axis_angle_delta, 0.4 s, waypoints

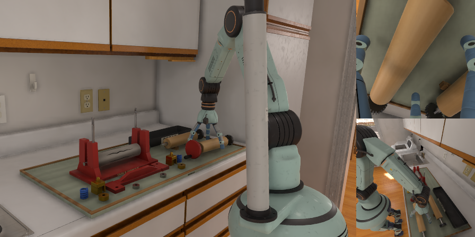R 367 -209 49, -1 0 -100, 100 0 -1, 142, tips 0 -83 146, 71 41 147, -70 41 147. Base. Camera -379 868 426, 63 -75 -21, -76 -65 4

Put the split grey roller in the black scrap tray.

position: -0.4 1.9 5.1; gripper: 11.9; thumb: 0.0 1.6 0.0; index: -1.4 -0.8 0.0; middle: 1.4 -0.8 -0.1
